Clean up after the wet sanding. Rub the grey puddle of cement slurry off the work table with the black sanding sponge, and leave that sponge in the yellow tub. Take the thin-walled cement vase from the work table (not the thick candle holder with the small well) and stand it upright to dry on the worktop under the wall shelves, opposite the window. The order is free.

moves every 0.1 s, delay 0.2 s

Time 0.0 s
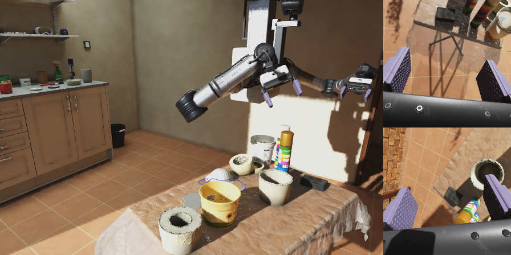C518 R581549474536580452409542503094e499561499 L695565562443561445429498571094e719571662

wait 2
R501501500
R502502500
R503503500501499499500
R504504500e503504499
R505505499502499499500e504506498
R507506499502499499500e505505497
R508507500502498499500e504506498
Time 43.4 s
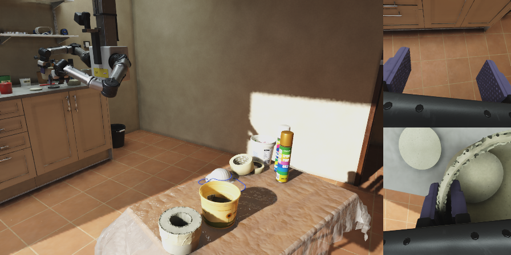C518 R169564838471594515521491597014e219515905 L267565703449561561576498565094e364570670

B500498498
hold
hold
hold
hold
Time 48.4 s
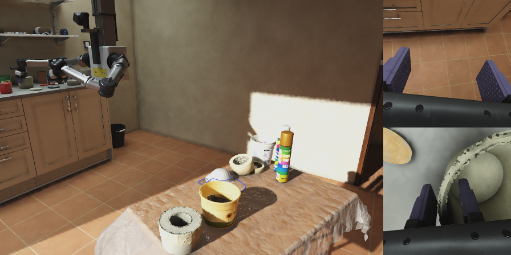C518 R110587844471595511505490599042e194546880 L264565704450561562577498564094e362570670

hold
hold
hold
hold
hold
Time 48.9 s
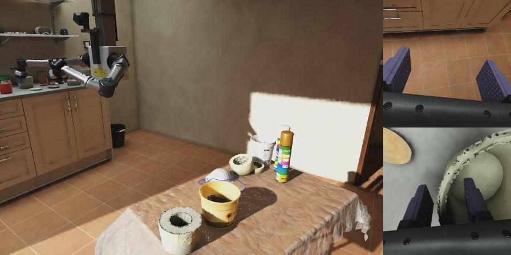C518 R110587844471595511505490599046e194546880 L264565704450561562577498564094e362570670

R502489500
R503476500
R503463500
R506457499500500500534
R516457499498500503500
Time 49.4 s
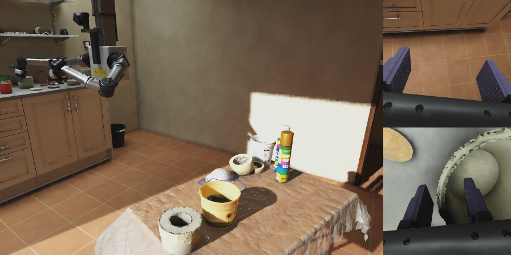C518 R111580844471595511505490599046e194544880 L264565704450561562577498564094e362570670

R527462498496500506500
R534469499496500507500
R535474498495499507500
R528481497496499505500
R520488498497500503500
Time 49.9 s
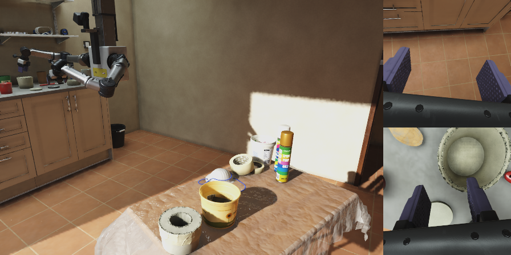C518 R123559843462592506506496600062e203529894 L264565704450560562577498564094e362570670

R511495498
R504499499499500500500
R500500500
hold
hold
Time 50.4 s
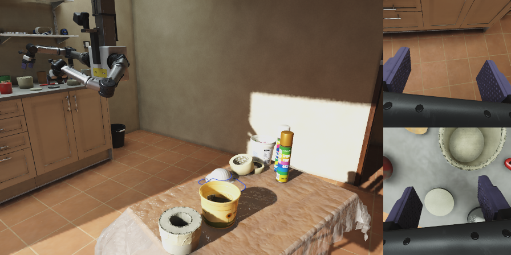C518 R131554842458591502505500600080e208524898 L264565704450561562577498564094e362570670

hold
hold
hold
hold
hold
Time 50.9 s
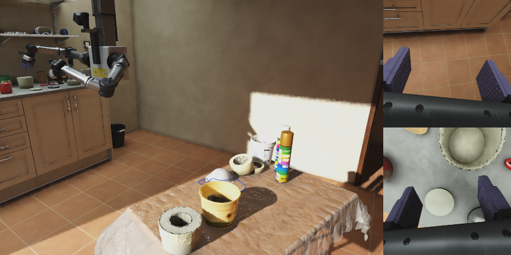C518 R130554843458591502505500600080e208524898 L264565704450561562577498564094e362570670

hold
hold
hold
hold
hold
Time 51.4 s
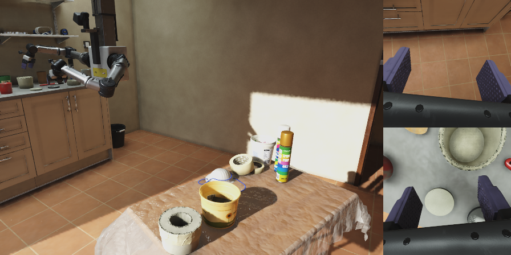C518 R130554843458591502505500600080e208524898 L264565704450561562577498564094e362570670

hold
hold
hold
hold
hold
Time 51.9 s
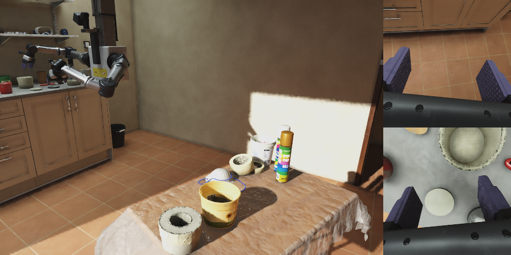C518 R130554843458591502505500600080e208524898 L264565704450561562577498564094e362570670

done
